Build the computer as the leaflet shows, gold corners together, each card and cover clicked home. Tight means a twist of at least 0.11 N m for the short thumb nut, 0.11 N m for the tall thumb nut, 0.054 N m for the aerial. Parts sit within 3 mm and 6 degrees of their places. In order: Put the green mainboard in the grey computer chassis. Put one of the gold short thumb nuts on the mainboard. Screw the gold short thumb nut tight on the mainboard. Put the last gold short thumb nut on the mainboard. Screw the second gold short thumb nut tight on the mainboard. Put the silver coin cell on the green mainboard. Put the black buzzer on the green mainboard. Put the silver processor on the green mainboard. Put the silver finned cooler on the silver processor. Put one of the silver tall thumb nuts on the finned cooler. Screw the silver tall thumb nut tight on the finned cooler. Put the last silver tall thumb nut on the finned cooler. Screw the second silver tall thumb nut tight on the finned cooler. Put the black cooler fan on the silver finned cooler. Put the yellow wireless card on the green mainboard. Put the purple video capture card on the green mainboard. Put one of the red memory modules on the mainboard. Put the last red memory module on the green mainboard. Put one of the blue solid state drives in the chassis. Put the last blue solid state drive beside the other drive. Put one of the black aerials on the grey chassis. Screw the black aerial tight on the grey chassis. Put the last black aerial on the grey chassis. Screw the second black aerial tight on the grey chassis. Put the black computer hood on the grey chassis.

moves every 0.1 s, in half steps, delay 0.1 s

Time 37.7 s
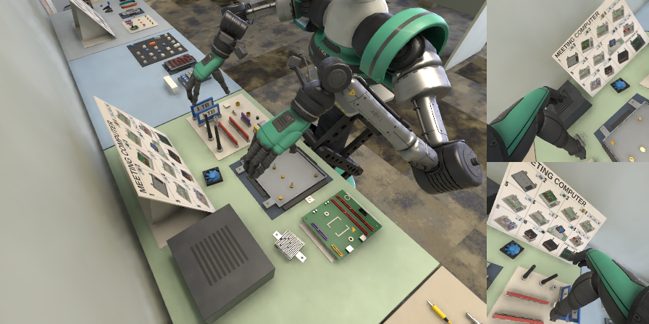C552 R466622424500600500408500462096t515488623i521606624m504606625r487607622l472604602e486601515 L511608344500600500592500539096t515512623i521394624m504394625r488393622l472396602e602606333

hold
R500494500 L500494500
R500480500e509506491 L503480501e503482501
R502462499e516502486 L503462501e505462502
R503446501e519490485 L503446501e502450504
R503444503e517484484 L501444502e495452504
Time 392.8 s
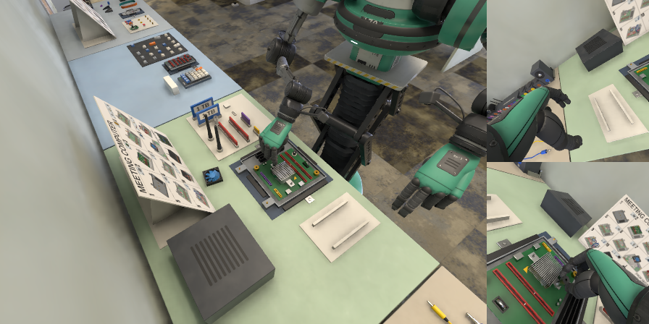C552 R518658383495600494434492426000t504538624i526556625m507544569r490541562l478541555e530625489 L586618323500600500573500569068t516495625i523412626m506411626r490460566l479461559e680598365

Rt510506498i495494497l501499501
Rt511506498i495494497
Rt512507498i495493497m500500501
Rt513508498i496493497
Ri496492497
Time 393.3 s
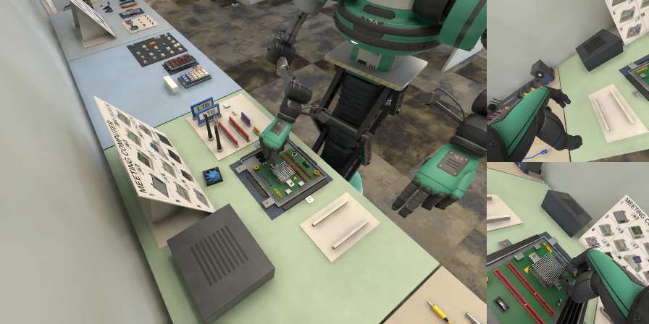C552 R518658383495600494434492425001t505536623i520559625m507544570r490540562l479540556e530625489 L586618323500600500573500569068t515495625i523412626m506411626r490460566l479461559e680598365

Rt514509497
Rt509508497i500492497
Rt507502499i500498499
Rt507495501i499505500
Rt507493501i499507501
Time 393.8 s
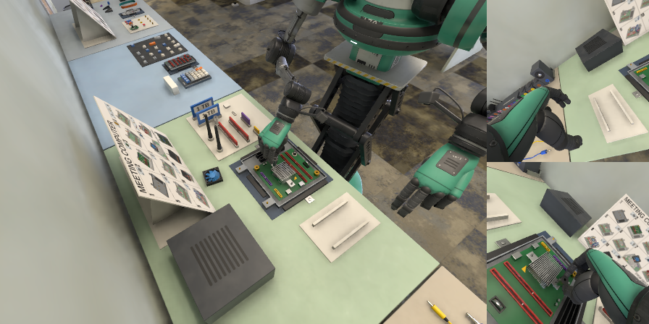C552 R517658383495600494434492426003t510534623i516560625m507544570r490540562l479540556e530625490 L585618323500600500573500569068t515495625i523412626m506411626r490460566l479461559e680598365

Rt505495501
Ri499503500r500500501
Rt499499500i500501500
hold
Rt501500500m500500501
Rt500499500m499499503r500500502l500500502
Rm499499503l500499503
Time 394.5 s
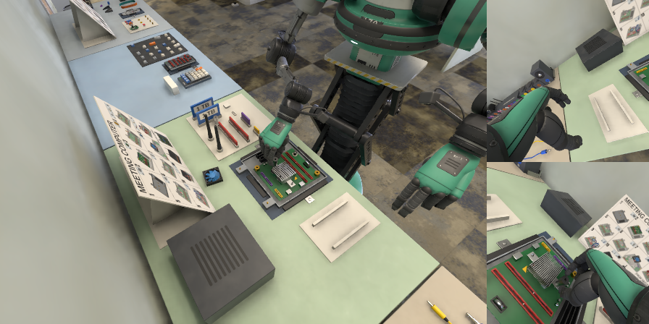C552 R518658383495600494434493426012t515528624i515566626m507544571r490540563l479540557e530625489 L586618323500600500573500569068t516495625i523412626m506411626r490460566l479461559e680598365

R500498500t500498500i500501500m499500502r500500502l500500502
R500490500m500500502r500500502l500500501
R500480500t500499500
R500476500m500500501
R500478500
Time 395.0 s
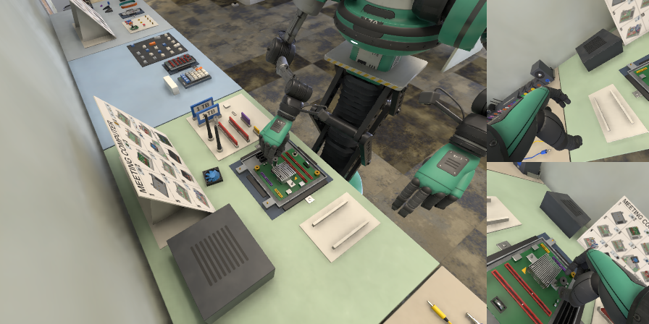C552 R518655383495600494434492426014t515526624i516567626m506543574r490540566l479539559e530625489 L586618323500600500573500569068t516495625i523412626m506411626r490460566l479461559e680598365

R500486500
hold
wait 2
Rt500499500i500501500
Rt500492502i499510502
Rt500479502i499524501
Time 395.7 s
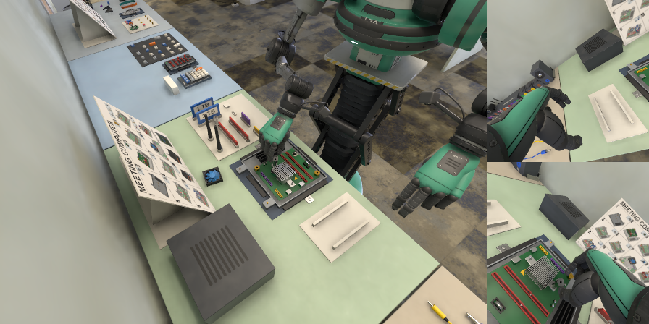C552 R518653383495600494434492426015t515526624i516568626m506543575r490540566l479539559e529625488 L586618323500600500573500569068t515495625i523412626m506411626r490460566l479461559e680598365

Rt500469500i500532499
Rt500470497i500527496
hold
hold
hold
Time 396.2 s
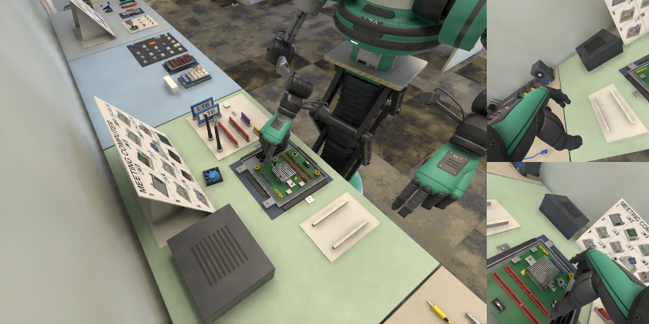C552 R518653383495600494434493426068t515489623i515602625m506543575r490540566l479539559e529625488 L586618323500600500573500569068t516495625i523412626m506411626r490460566l479461559e680598365

hold
R498498501502492499500t500504501i500495501
R498498501502486499500t500510502i500489501
R497498499501482497500t500513501i500489500
R499500498501482497500t500512499
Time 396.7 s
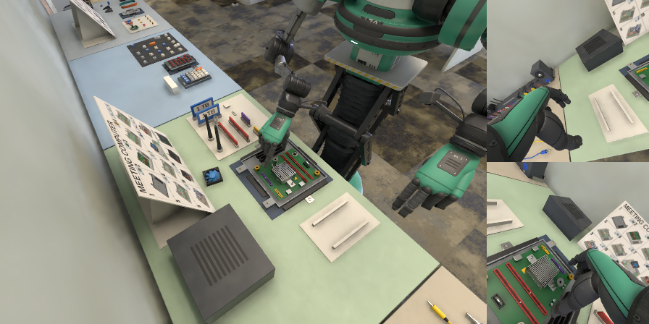C552 R517653383496600495439494421058t515495625i515593627m506543575r490540566l479539559e528624489 L586618323500600500573500569068t515495625i523412626m506411626r490460566l479461559e680598365

R500500500502482499500t500510494i500493490
R500500500502482499500t500510488i501489483
R500498500502482499500t501511484i501490484
R499498498502482499500t501510488i501491491
R500500500502482499500t501512493i501490497
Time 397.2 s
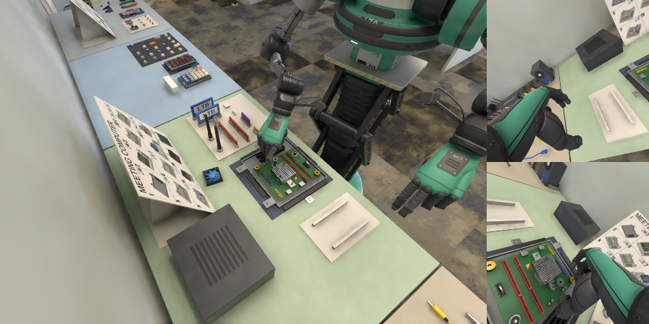C552 R517653383498600496452495412032t516514611i516578609m506543575r490540566l479539559e524622490 L586618323500600500573500569068t515495625i523412626m506411626r490460566l479461559e680598365

R500500500501484497500t501510497i501494499
R500500500503484497500t500504499i500495500
R497500499504482498500i500498500
R499500498502482499500t500499500i500498500
R499500498502482499500t500501500
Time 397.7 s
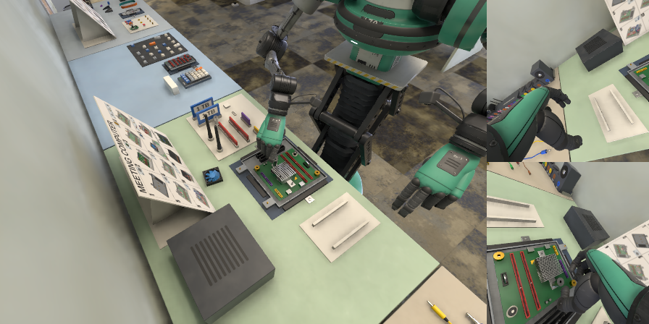C552 R517653383500600498467498406018t517523607i517569608m506543575r490540566l479539559e521620491 L586618323500600500573500569068t515495625i523412626m506411626r490460566l479461559e680598365

R500500500502482499500t500500499i500498500
R500498500502484499500t500503499i501496499m500500498r500500498l500500499
R498498501501490497500t500501500i500499500m500501500r499500500l500500501
R498500501t500503500i500498499m500500499r500500499l501500500
R500508500500500500500t500501501i499502501m500500501r500500501l500500501
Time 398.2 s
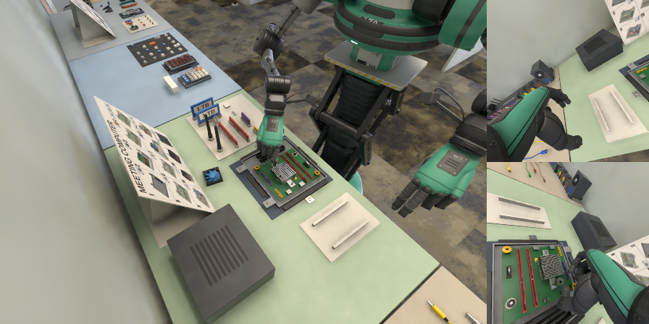C552 R517653383501600499479500402015t517525606i517566607m506544574r490540565l478539559e518618491 L586618323500600500573500569068t515495625i523412626m506411626r490460566l479461559e680598365

R502514499
R502516499
R500516500
R500518500
R501516502
